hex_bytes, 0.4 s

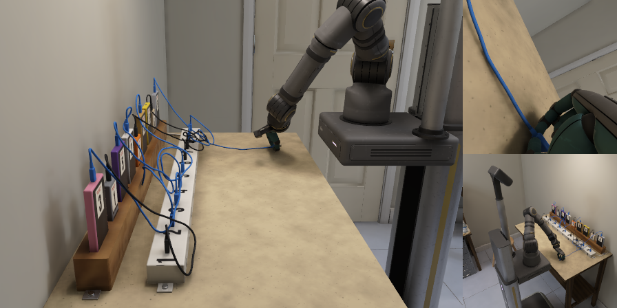R 139 420 1273, 21 95 23, -24 -18 95, 0, tips 15 28 91, 16 44 91, 6 38 53. Base. Camera 1243, 0 33 95, 100 -1 0

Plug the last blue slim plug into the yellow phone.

800800800800800800F917F47C38077F383E81D8007FF802800800800
